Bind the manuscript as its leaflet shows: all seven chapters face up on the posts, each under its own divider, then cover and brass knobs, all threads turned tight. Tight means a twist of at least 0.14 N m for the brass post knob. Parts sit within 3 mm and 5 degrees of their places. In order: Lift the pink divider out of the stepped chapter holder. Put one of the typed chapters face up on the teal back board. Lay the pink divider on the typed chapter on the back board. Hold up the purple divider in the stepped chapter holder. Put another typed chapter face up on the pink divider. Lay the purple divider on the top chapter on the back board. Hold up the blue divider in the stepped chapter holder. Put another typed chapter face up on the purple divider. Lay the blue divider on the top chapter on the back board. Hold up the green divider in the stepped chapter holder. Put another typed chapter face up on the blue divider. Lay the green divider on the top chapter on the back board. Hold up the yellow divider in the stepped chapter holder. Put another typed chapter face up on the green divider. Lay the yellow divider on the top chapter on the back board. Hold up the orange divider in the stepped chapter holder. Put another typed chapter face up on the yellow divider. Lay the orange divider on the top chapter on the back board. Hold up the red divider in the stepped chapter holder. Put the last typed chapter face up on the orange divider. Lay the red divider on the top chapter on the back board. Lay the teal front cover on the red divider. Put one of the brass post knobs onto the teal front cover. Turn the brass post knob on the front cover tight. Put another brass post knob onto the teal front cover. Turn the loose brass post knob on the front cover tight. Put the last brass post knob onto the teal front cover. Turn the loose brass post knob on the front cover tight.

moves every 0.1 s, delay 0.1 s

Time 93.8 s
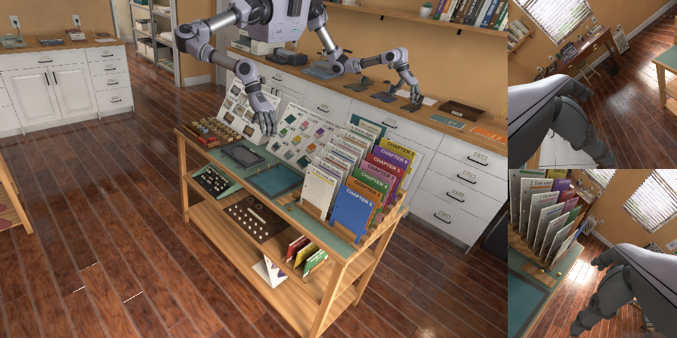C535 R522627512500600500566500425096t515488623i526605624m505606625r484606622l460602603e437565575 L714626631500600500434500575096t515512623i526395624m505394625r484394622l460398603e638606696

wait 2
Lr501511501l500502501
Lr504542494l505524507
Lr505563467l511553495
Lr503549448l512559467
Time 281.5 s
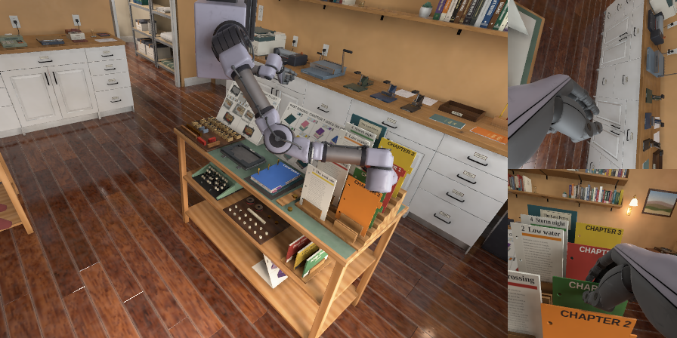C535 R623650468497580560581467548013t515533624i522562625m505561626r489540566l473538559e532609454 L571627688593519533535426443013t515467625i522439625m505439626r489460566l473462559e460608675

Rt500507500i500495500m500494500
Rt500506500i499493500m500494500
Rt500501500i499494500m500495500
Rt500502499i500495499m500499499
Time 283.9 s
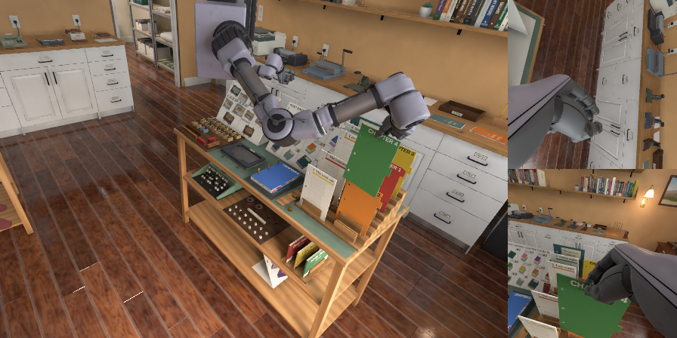C535 R607599453479586547579486560000t515543624i521554625m505553625r488543556l472541550e529591437 L571627688593519533535426443013t515467625i522439625m505439626r489460566l473462559e460608675

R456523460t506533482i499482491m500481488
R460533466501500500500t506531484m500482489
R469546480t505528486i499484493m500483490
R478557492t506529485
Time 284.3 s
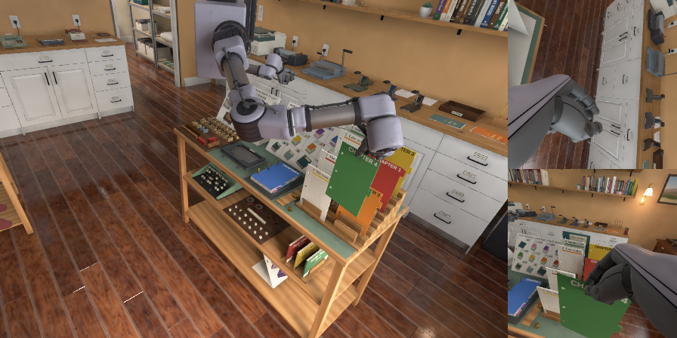C535 R590611438479585548579486560000t514543624i521554625m505553625r488543556l472541550e506579422 L571627688593519533535426443013t515467625i522439625m505439626r489460566l473462559e460608675

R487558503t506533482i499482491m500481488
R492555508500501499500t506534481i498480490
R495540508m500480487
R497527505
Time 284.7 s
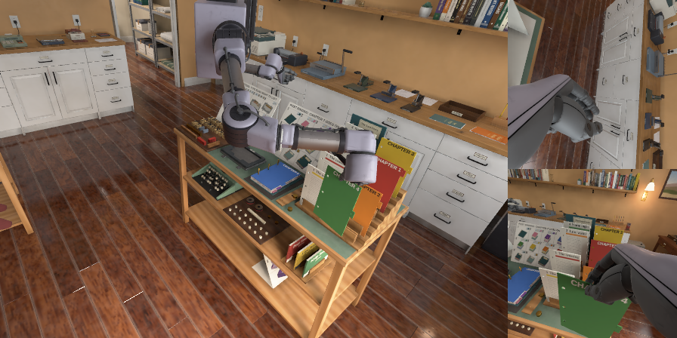C535 R584634440480585549579485559000t514543624i521554625m505553625r488543556l472541550e500584422 L571626688593519533535426443013t515467625i522439625m505439626r489460566l473462559e460608675

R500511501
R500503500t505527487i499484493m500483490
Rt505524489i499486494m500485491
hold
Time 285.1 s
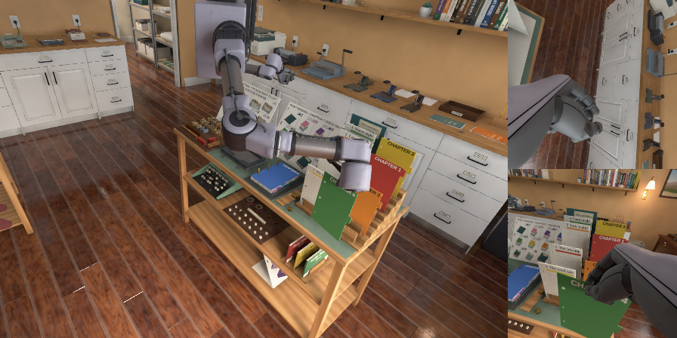C535 R584638440480585548579485559000t514543624i521554625m505553625r488543556l472541550e500588424 L571627688593519533535426443013t515467625i522439625m505439626r489460566l473462559e460608675

hold
B498499495
B495498487
B492496477
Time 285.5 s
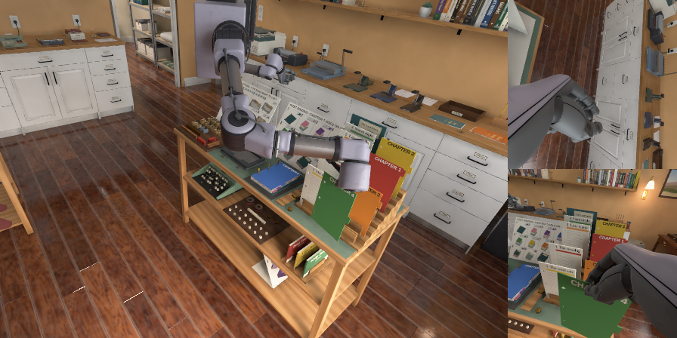C535 R582638439481585548580485558000t515543624i521554625m505553625r488543556l472541550e499588423 L572626687593519532535426443013t515467625i522439625m505439626r489460566l473462559e460608675

B488495467
B485494458
B482493450
B479492442
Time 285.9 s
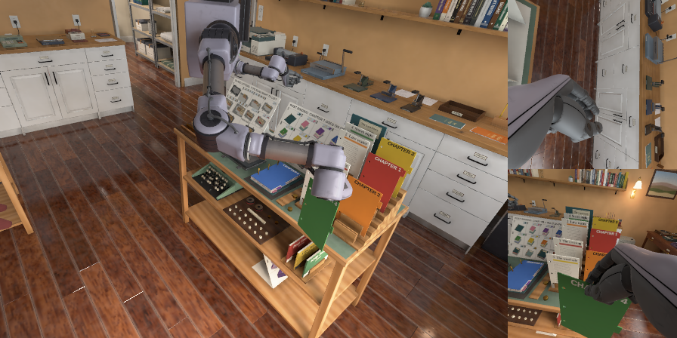C535 R564638427486585550585485550000t515543624i521554625m505553625r488543556l472541550e482588420 L580626675596519522529426440013t515467625i522439625m505439626r489460566l473462559e466609673

B477491436
B474490429
B472489425
B471489421
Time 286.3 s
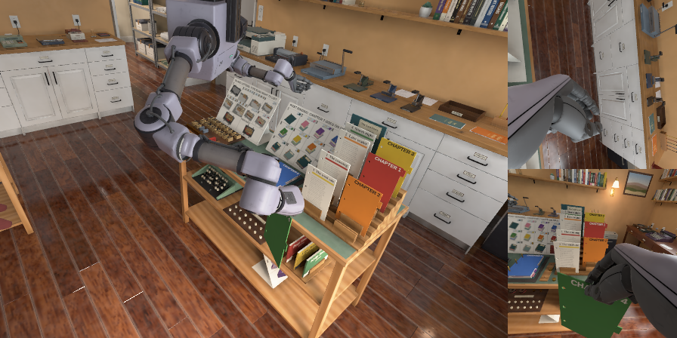C535 R528638408496585552593485532000t515543624i521554625m505553625r488543556l472541550e447588417 L590626648598519504516426435013t515467625i522439625m505439626r489460566l473462559e478609669

B470489418
B470489415
B470489417
B470489417
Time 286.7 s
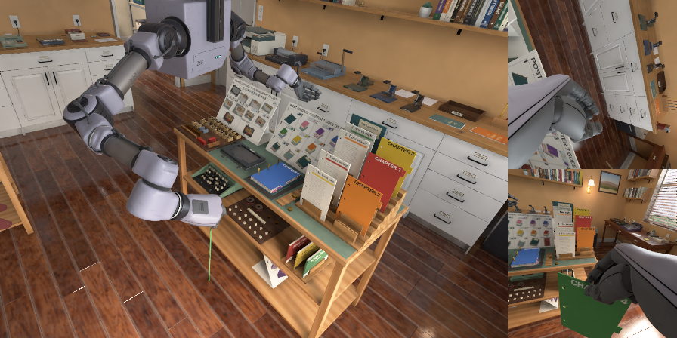C535 R478638395509585551598485509000t515543624i521554625m505553625r488543556l472541550e403588423 L596627613596519480501426433013t515467625i522439625m505439626r489460566l473462559e492609661

B470489419
B472489423
Rt504524489 B472489424
Rt504525488i499485493m500484490 B475490432
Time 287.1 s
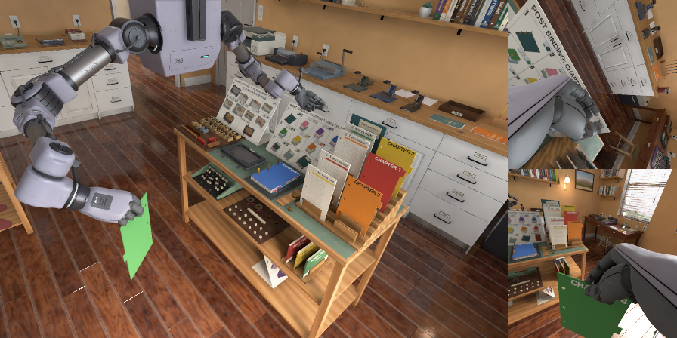C535 R427638394520585548598485486000t515543624i521554625m505553625r488543556l472541550e360588439 L593627579589519458485426435013t515467625i522439625m505439626r489460566l473462559e504609649

Rt504524489 B477491436
Rt504525488 B480492444
Rt505529486i499483493m500482489 B483493452
Rt505527487i499484493m500483489 B486494460
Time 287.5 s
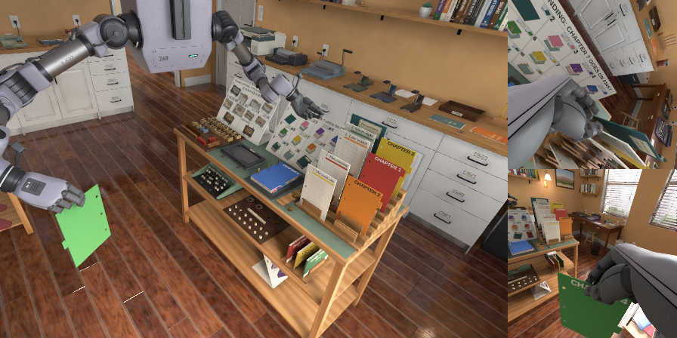C535 R390638402529585543594484469000t515543624i521554625m505552625r488543556l472541550e330588459 L586627554580519443474426439013t515467625i522439625m505439626r489460566l473462559e510609638

Rt504523490i499486494m500484491 B489496469
B492497479
B496498488
hold
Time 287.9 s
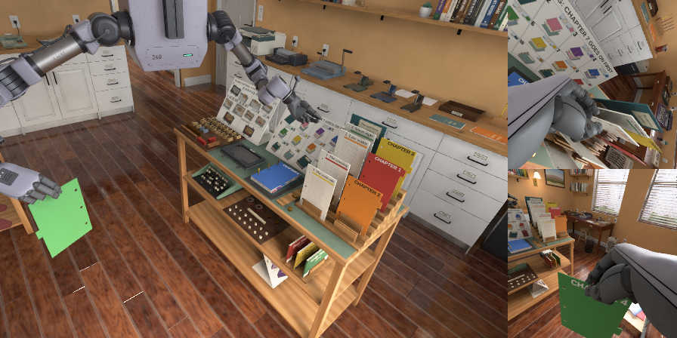C535 R373638407532585541591485461000t515542624i521554625m505552625r488543556l472541550e317588471 L581627543575519437469426441013t515467625i522439625m505439626r489460566l473462559e513609632

hold
hold
hold
hold
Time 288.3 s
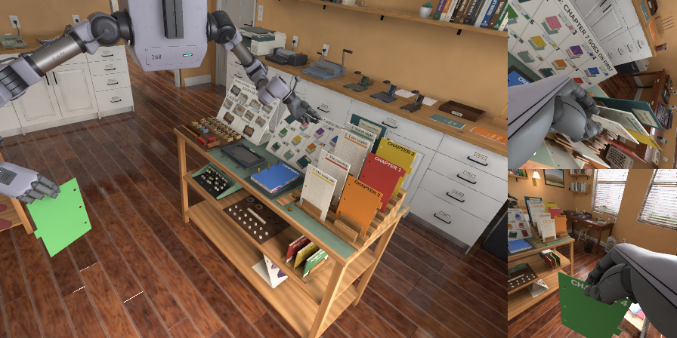C535 R373638407532585541591485461000t515542624i521554625m505552625r488543556l472541550e316588472 L581626543575519436468426441013t515467625i522439625m505439626r489460566l473462559e514608632

hold
L502502504502499496500
L506504509503497491500
L511507516506494484500
L515509520509493479500
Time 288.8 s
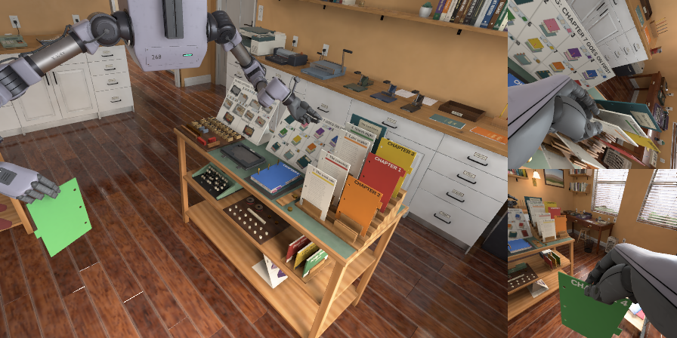C535 R373638407532585541591485461000t515542624i521554625m505552625r488543556l472541550e316588472 L582627544577516438465429439013t515467625i522439625m505439626r489460566l473462559e510611631

L513510516510495480500
L512509510510497483500
L514511506511498484500
L515513503513500485500
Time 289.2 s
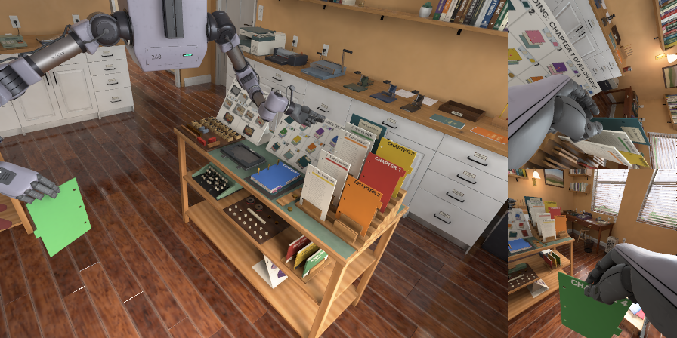C535 R373638407532585541591485461000t515542624i521554625m505552625r488543556l472541550e316588472 L589630551584501445453449428013t515467625i522439625m505439626r489460566l473462559e502618628

L516515498514501487500
L517515494515502489500
L522519486518503490500
L526521480519505491500
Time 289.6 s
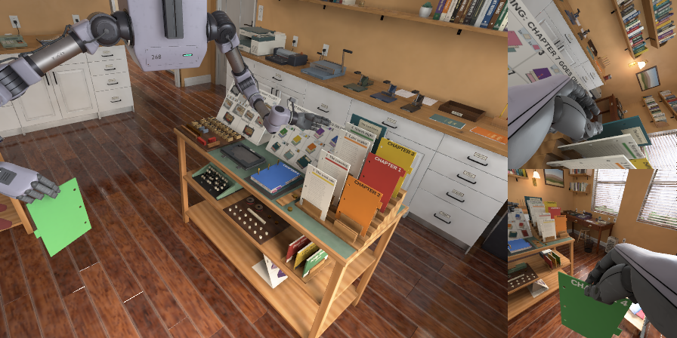C535 R373638407532585541591485461000t515542624i521554625m505552625r488543556l472541550e316588472 L595636550583496444445474421013t515467625i522439625m505439626r489460566l473462559e501623622

L523518481516505493500
L515511488510503496500
L507506494505501498500
hold
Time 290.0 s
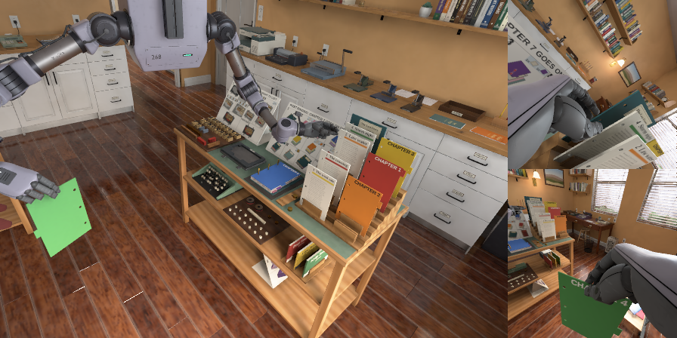C535 R373638407532585541591485461000t515542624i521554625m505552625r488543556l472541550e316588472 L604643543579500439439499421013t515467625i522439625m505439626r489460566l473462559e504627612

hold
hold
hold
hold
L504500496
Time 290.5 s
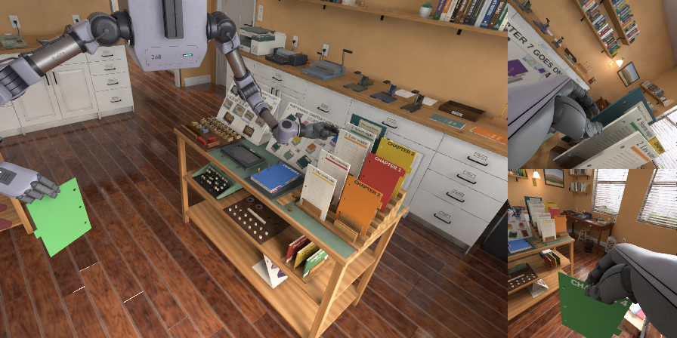C535 R373638407532585541591485461000t515542624i521554625m505552625r488543556l472541550e316588472 L605644542579500439439500421013t515467625i522439625m505439626r489460566l473462559e504627611

L508500491
L512499486500501500500
L513500484
L512500485
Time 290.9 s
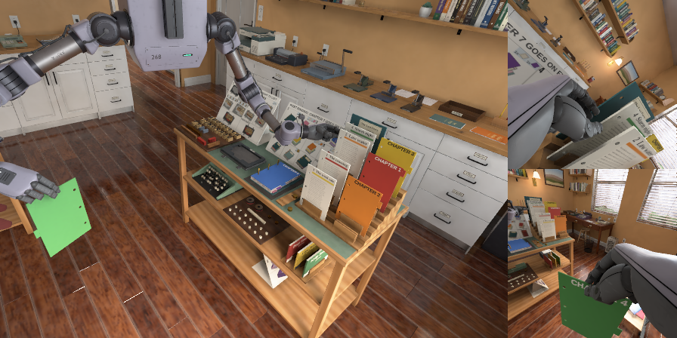C535 R373638407532585541591485461000t515542624i521554625m505552625r488543556l472541550e316588472 L608644538579500438438500421013t515467625i522439625m505439626r489460566l473462559e506628607

L510500488500500501500t500497500i500502500m500503500
L505500493t500494500i500505500m500506500
L502500498t500494500
Lt500494500i499505500m500506500
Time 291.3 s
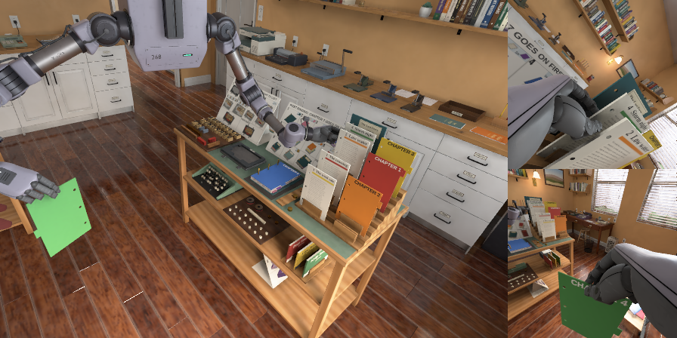C535 R373638407532585541591485461000t515542624i521554625m505552625r488543556l472541550e316588472 L611644534579500438438500421008t515465625i521441625m505442626r489460566l473462559e508629601

Lt500494500i500505500m500506500
Lt500499499i499505500m500501499
Lt502484494i500506497m500507495r500500499l500500499
Lt504470486i499512494m500513492r500500497l500500498
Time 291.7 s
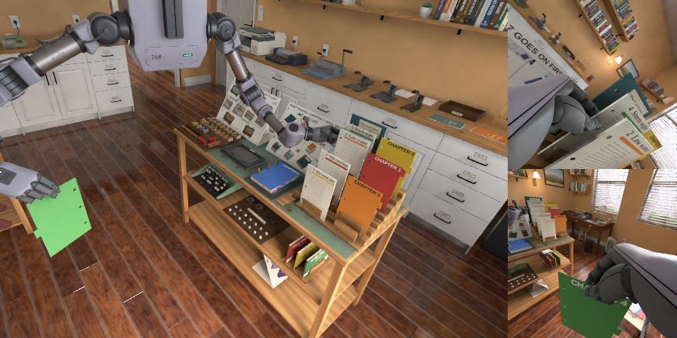C535 R373638407532585541591485461000t515542624i521554625m505552625r488543556l472541550e316588472 L611644534579501438438500421001t515462625i521446626m505446626r489460566l473462559e508629601

L499499500t506461479i499517491m500518490l500500497
L496494504t506464480m500518489r500500497
L492489509i499518491m500519489r500500497l500500498
L483489519l500500498
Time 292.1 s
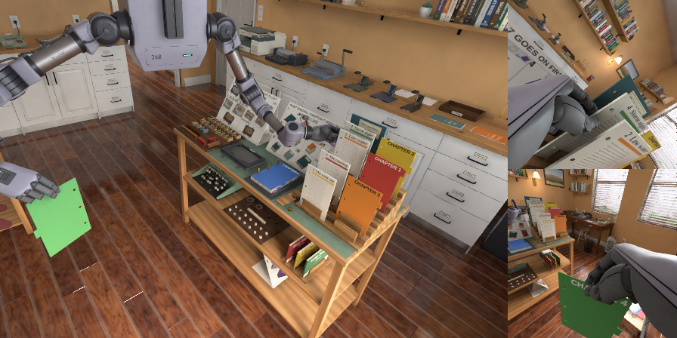C535 R373638407532585541591485461000t515542624i521554625m505552625r488543556l472541550e316588472 L610642535578501438438500422000t514458624i521446625m505446625r489460562l473462556e508628602

L474491528r500500497l500500498
L465495538
L459498545r500499497l500499498
L456500547499500500500
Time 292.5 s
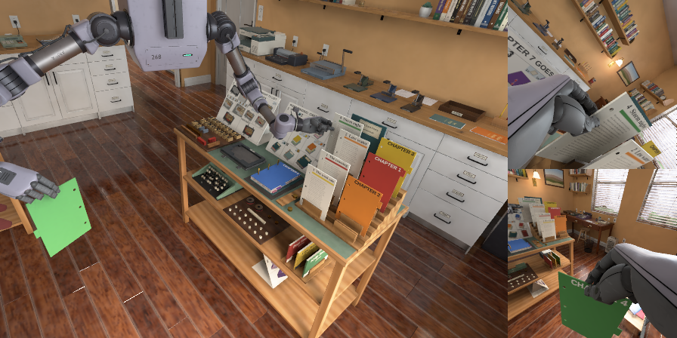C535 R373638407532585541591485461000t515542624i521554625m505552625r488543556l472541550e316588472 L601639546578501438438500422000t514458624i521446625m505446625r489460559l473462554e504624618

L457502543497500501500
Rt503524489m500485490 L463509530493500507500r500499499l500499499
L469517515488499513500
L472523504483499517500
